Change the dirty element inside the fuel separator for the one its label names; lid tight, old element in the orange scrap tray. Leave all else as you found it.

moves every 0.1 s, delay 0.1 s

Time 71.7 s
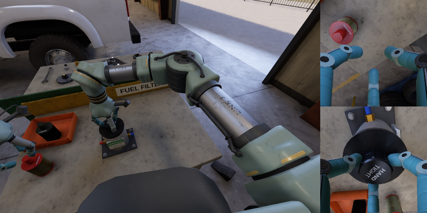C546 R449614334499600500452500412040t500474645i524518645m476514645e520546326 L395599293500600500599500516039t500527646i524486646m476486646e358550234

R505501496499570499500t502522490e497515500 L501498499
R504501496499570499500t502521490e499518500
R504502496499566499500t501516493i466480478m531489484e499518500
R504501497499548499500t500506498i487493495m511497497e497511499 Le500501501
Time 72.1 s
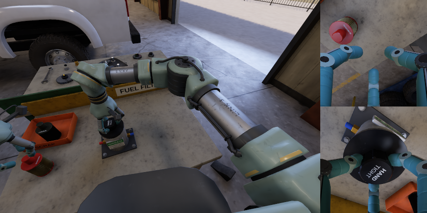C546 R449614334499600501403500474040t500475645i525518645m476514645e521550327 L394599293500600500599500516039t500527646i524486646m476486646e358551234

R503500497499526500500t500499500i500501500m499500500
Rt500498500i501501500m498501500
Rt500497500i502501500m498501500
R502500498500501499500t500496500i502501500m498502500
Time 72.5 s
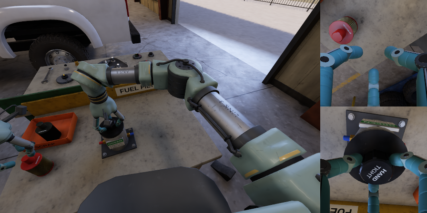C546 R449614333499600500400499506046t500472645i527520645m473516645e520552327 L394598293500600500599500516039t500527646i524486646m476486646e358550234

Rt500492501i506501501m495503501
Rt500492501i505500501m494503501
R501498499500499500500t500494501i503498501m496502501
R500496499500492500500t500497501
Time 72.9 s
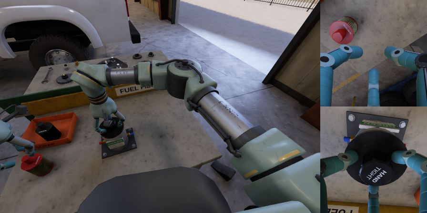C546 R450614333500600500400500507058t500464646i532521646m468519646e520552327 L394598293500600500599500516039t500527646i524486646m476486646e358550234

R498495500500482500500
R498495500500464500500
R499497499500448501500i501500500
R501498498500437501500
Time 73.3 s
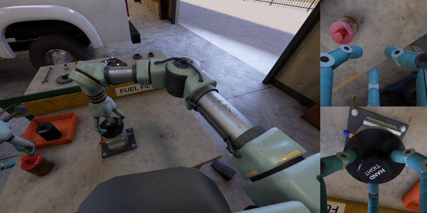C546 R449613333501600500402501481059t500462646i532519646m467519647e519551327 L394598293500600500599500516039t500527646i524486646m476486646e358550234

R502499498500433500500
R502499499500432500500
R501498499500432500500
R501498499500432500500
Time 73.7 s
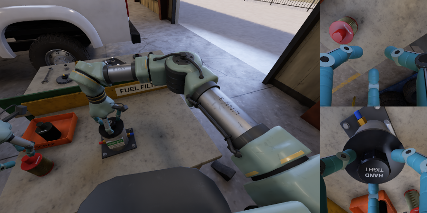C546 R449613333500600500443500418060t500462646i533519646m467519647e519547326 L394598293500600500599500516039t500527646i524486646m476486646e358550234

R501498499500432500500
R502499499500432500500
R502499499500432500500
R502499499500432500500
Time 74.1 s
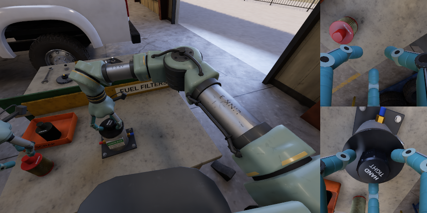C546 R449613333500600500519500402060t500462646i533519646m467519647e518544326 L394598293500600500599500516039t500527646i524486646m476486646e358550234

R501498499500432501500
R501498499500432500500
R501499499500432500500
R502499499500432500500
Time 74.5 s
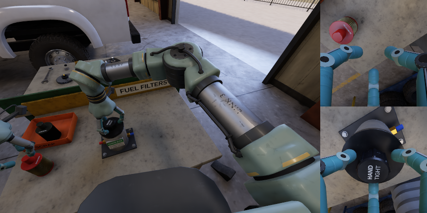C546 R449613333500600500584500445060t500462646i533519646m467519647e518541325 L394598293500600500599500516039t500527646i524486646m476486646e358550234

R502499499500432501500
R502498499500432501500
R502498499500432500500
R501498499500432500500
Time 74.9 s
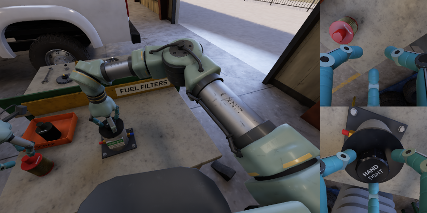C546 R449613333500600500598500522060t500462646i533519646m467519647e518539325 L394598293500600500599500516039t500527646i524486646m476486646e358550234

R501499499500432500500
R501499498500432500500
R501499498500436500500t500504500i497498500m504498500
R501499498500454500500t500512500i490494500m511494500
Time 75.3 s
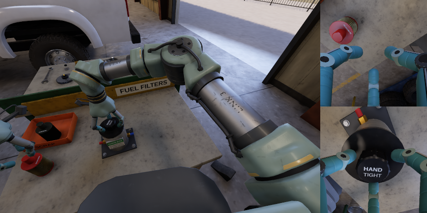C546 R449613333500600500552500585060t500462646i533519646m467519647e517538324 L394598293500600500599500516039t500527646i524486646m476486646e358550234

R502499499500479500500t500512500
R502499499500514500500t500507500i490494500m509495500e500507501
R502499500500544500500t500509496i490494496m511494495
R502499500500563500500t500523489i473486485m526484484
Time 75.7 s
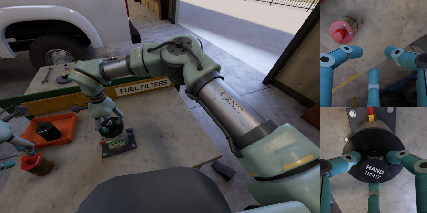C546 R449613333500600500535500594044t500469648i527514648m475516648e517537324 L394598293500600500599500516039t500527646i524486646m476486646e358550234

R502499500500570500500t500534481i460480471m538476471
R502498500500571500500t500534481i460480471m538476470
R503498499501572500500i461482472
R503498499501572500500m537474470
